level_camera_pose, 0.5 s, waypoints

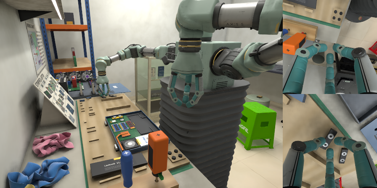R -292 426 1201, 0 100 0, 76 0 65, 23, tips 0 -20 147, 17 10 147, -16 10 147. L 132 190 468, 0 100 0, 39 0 92, 16, tips 0 16 147, 14 -8 147, -14 -8 147. Base. Camera 467, 0 33 94, 100 0 0
R427607550500600500576500565023t500500500i500500500m500500500 L533547367500600500539500592016t500500500i500500500m500500500 B500500500

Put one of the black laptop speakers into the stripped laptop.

R427609550500600500576500565016t500504500i496497500m504497500
